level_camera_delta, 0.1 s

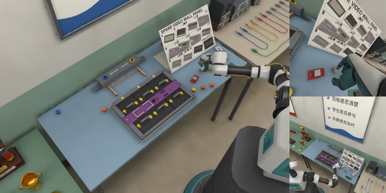R 361 1280 1100, 0 100 0, -29 0 96, 15, tips 15 25 124, 15 68 125, 6 43 75, -10 40 66, -22 39 60. Base. Camera 1367, -1 82 57, 100 1 0

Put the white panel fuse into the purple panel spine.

R508502538500509500501t500500500i500500500m500500500r500500500l500500499 B500500500
